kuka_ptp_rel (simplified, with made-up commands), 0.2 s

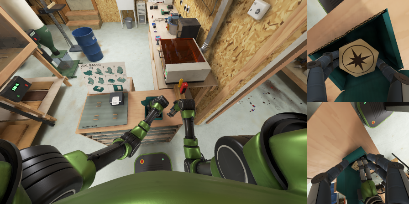R joints 3 -9 120 2 -77 -142, 459 -180 1006, 3 42 -90, -84 50 21, 43, tips 0 -31 145, 12 30 146, -12 30 146. L joints -39 20 72 -39 -93 -90, 514 -48 921, -1 -1 -100, 60 80 -1, 82, tips 0 50 145, 12 -49 147, -12 -49 147. Torso joints 770. Base. Camera 102 -8 1761, 52 -5 -85, -9 -100 0

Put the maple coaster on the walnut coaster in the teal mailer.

R: GRIP(43.9)
L: PTP_REL {A1 -0.03, A2 0.22, A3 -1.63, A4 0.02, A5 1.07, A6 0.91}
L: GRIP(67.1)
